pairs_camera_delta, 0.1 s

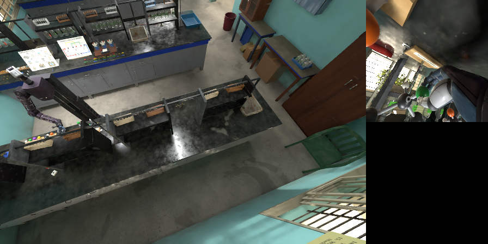R -1573 141 1759, 37 42 -83, 54 63 56, 22, tips 13 21 104, 21 56 106, 5 56 105, -9 36 47, -18 35 43. Base. Camera 1736, 0 -45 -89

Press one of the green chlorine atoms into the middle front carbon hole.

position x=+0 y=+1 z=-6 grip=-15 thumb thumb_x=+1 thumb_y=+17 thumb_z=-5 index index_x=-2 index_y=-9 index_z=-3 middle middle_x=+1 middle_y=-6 middle_z=-2 ring ring_x=+0 ring_y=+0 ring_z=+0 little little_x=+0 little_y=+0 little_z=+0
